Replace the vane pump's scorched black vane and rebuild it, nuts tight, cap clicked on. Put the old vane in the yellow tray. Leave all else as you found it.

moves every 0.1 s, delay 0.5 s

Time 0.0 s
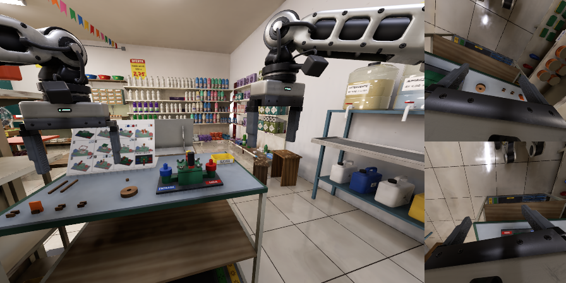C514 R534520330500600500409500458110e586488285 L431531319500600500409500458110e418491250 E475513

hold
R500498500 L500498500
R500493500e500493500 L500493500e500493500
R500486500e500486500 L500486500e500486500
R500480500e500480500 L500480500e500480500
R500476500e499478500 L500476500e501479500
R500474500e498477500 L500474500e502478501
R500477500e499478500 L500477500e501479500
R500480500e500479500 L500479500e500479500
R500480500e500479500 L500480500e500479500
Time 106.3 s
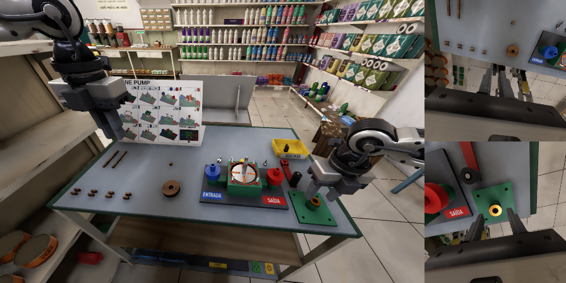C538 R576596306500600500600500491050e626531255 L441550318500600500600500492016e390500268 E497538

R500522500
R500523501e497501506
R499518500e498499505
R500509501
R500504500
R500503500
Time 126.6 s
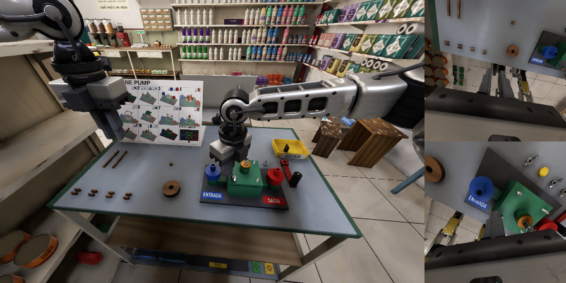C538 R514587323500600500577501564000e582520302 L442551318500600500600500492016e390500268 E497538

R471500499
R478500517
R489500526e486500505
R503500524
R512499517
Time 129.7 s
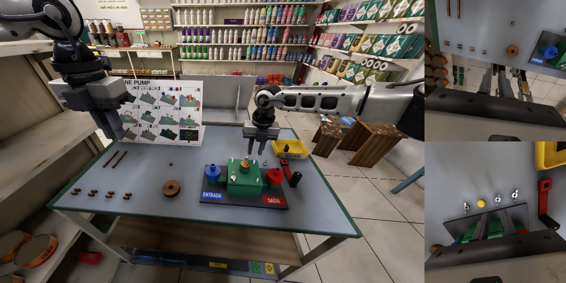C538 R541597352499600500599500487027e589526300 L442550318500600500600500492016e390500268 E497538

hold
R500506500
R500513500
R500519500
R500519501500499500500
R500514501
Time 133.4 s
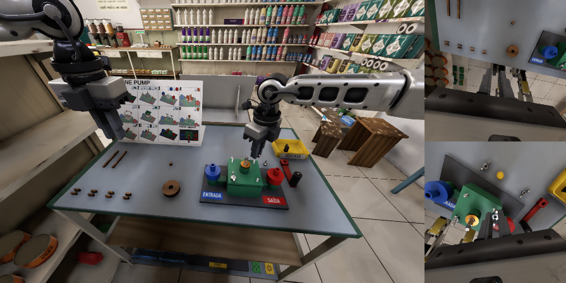C538 R535583335500600501577499564013e594519295 L442550318500600500600500492016e390500268 E497538

hold
R500500500500499500500
R500501501
R500503501
R500505500
R500506500
R500506500
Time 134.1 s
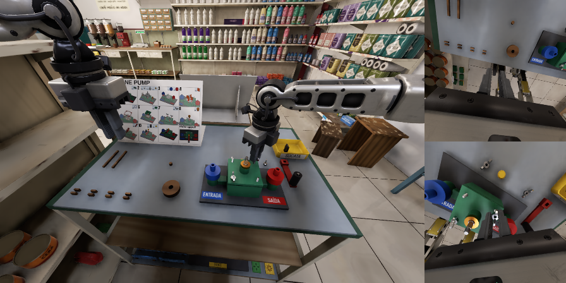C538 R535585335500600500577500564013e594520296 L442550318500600500600500492016e390500268 E497538

R500506500
R500506500
R500504500
hold
hold
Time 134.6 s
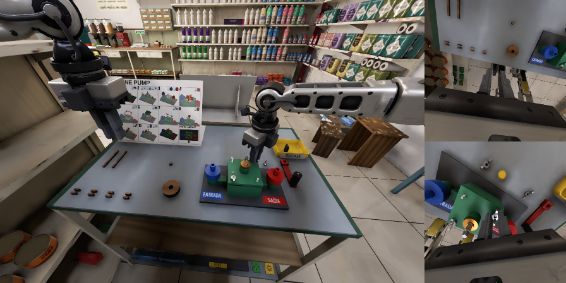C538 R535588335500600500576500564013e594521296 L442550318500600500600500492016e390500268 E497538

R500501500500500500511
hold
hold
hold
R500495500
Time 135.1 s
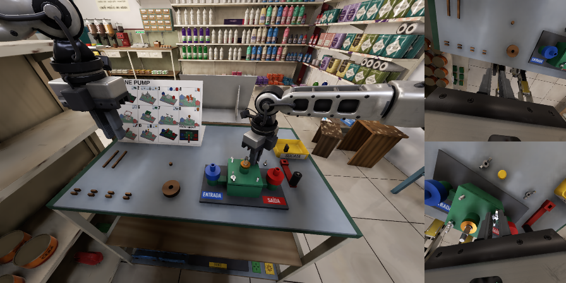C538 R535589335500600500577500564013e594522296 L442550318500600500600500492016e390500268 E497538

R500483500
R504478499
R515486496
R520496495
R513500497
hold
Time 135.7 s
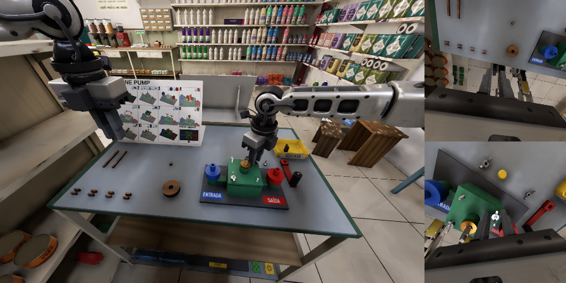C538 R535588335500600500577500564024e594521296 L442550318500600500600500492016e390500268 E497538

hold
R500501500500500500476
hold
hold
hold
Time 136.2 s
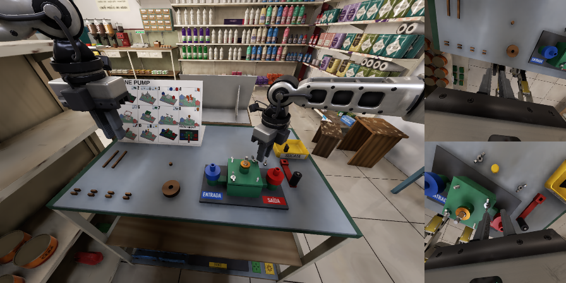C538 R541583334500600500577500564024e599520292 L441550318500600500600500492016e390500268 E497538

R500502500
R500508500
R496511496
R486507488
R477502487e489495507
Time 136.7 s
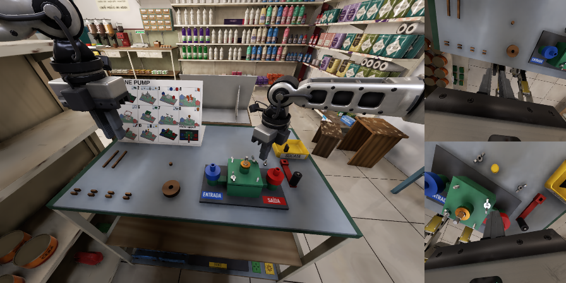C538 R541583334500600500577500564000e599520292 L442550318500600500600500492016e390500268 E497538

R472500498
R477499514
R490500526
R505500528500500501500
R522500518
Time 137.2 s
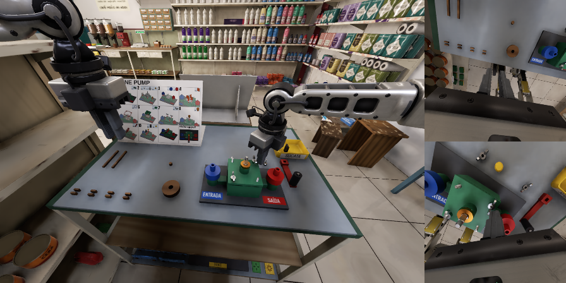C538 R536587330500600500577500564000e597521294 L441550318500600500600500492016e390500268 E497538

R529500504
R525500486
R511500474
R494501472
R479501482
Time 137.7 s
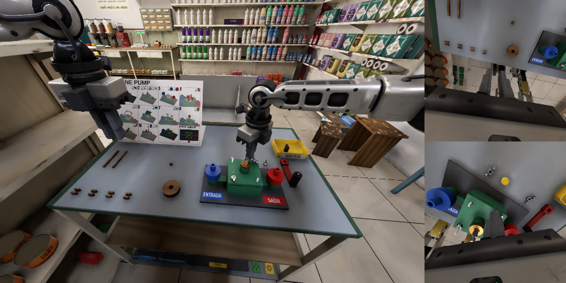C538 R534587340500600499576501564000e591521298 L442551318500600500600500492016e390500268 E497538

R471500497
R476500514
R489500526
R506500528e493500504
R522500517e508499495
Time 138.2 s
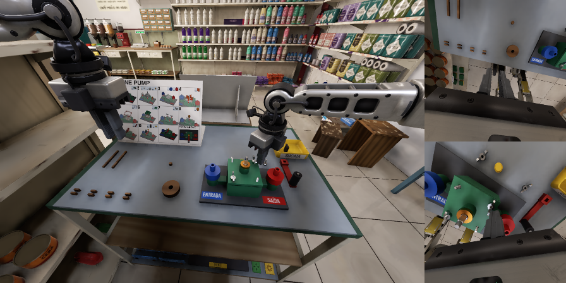C538 R537587331500600501577500564000e598521293 L441550318500600500600500492016e390500268 E497538

R529500503
R524500485
R511500474
R493501472
R478501482
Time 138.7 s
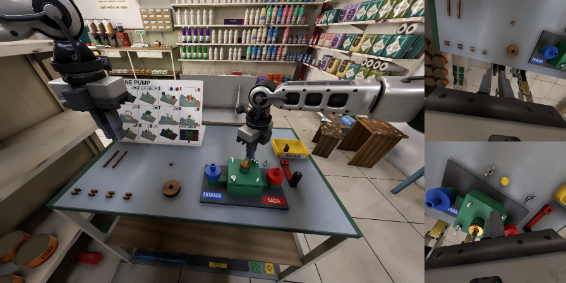C538 R534587340500600500577501564000e592521297 L442550318500600500600500492016e390500268 E497538

R470500498
R476500515
R491500527
R508500527
R523500516
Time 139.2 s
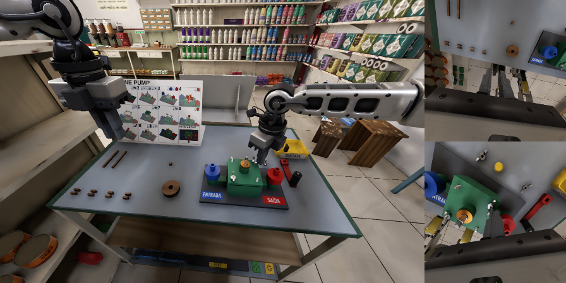C538 R536587330500600500577500564000e597521294 L441550318500600500600500492016e390500268 E497538

R529500502
R523501484e522496485
R510500474
R492500473
R478500483
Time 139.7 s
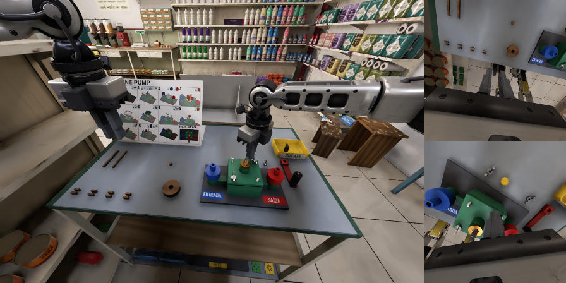C538 R534587340500600499577501564000e592522297 L442550318500600500600500492016e390500268 E497538

R471500499
R477500516
R491500527
R508500527
R523500515
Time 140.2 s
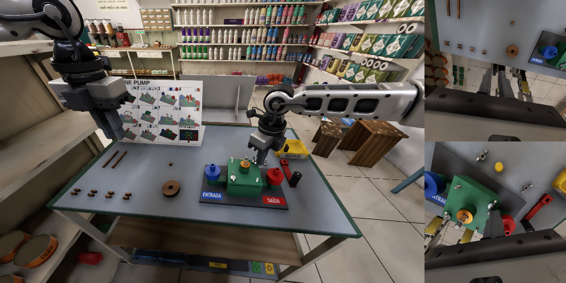C538 R537587331500600501577500564000e598521293 L441550318500600500600500492016e390500268 E497538

R529500500
R523501483
R511501474
R498500475
R488500484
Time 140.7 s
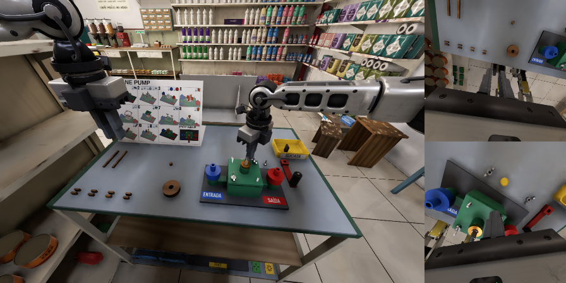C538 R533587340500600499577501564000e590522298 L442550318500600500600500492016e390500268 E497538

R484500488
R484500489
hold
hold
R496499493e501499499
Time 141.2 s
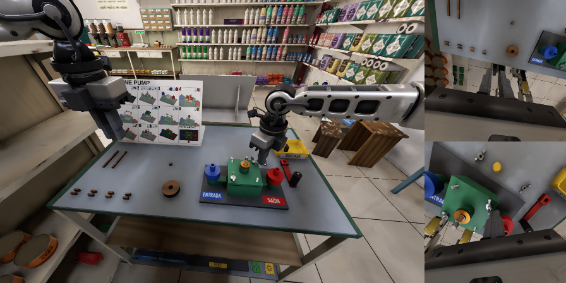C538 R539587332500600502577499563000e599522292 L441550318500600500600500492016e390500267 E497538

R502497495e505498496
R502489496
R501481500
R498481504
R493486509499503500500
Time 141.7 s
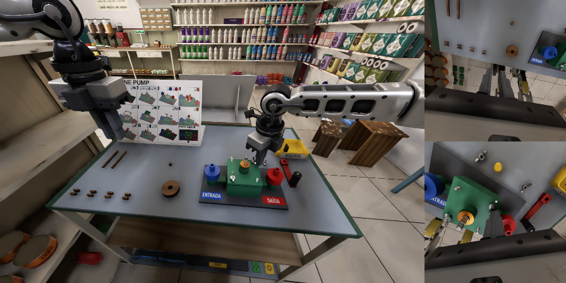C538 R538587332502600503578497563000e597521293 L441550318500600500600500492016e390500267 E497538

R483495519500516500500
R475503529500532500527
R470510536500540500500
R469514538500541500500
R471521534500536500500
